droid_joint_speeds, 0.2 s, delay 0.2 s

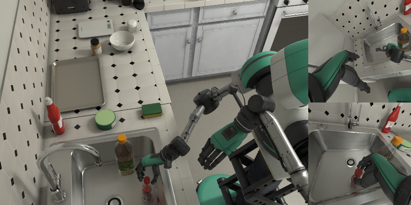R joints 43 15 -53 96 5 -81 92, 557 11 11, 21 36 -91, 87 -50 1, 34, tips 15 22 125, 21 71 126, 4 72 125, -12 73 122, -28 75 109. L joints 133 49 -84 129 -84 105 -86, 342 120 337, 0 0 -100, -96 -29 1, 96, tips 15 12 123, 21 -106 124, 4 -106 125, -13 -107 122, -28 -104 102. Torso joints 308. Camera 628 577 1170, -12 -64 -76, -98 19 -1

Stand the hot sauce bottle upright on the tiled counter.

[0.00, 0.00, 0.00, 0.00, 0.00, 0.00, 0.00, 0.91, 0.000, 0.014, 0.000, 0.000, -0.018, 0.000, 0.000, -0.016, 0.000, 0.000, -0.016, 0.000, 0.000, -0.022, 0.000, 0.00, 0.00, 0.00, 0.00, 0.00, 0.00, 0.00, 0.00, 0.000, 0.000, 0.000, 0.000, 0.000, 0.000, 0.000, 0.000, 0.000, 0.000, 0.000, 0.000, 0.000, 0.000, 0.000, 0.000]
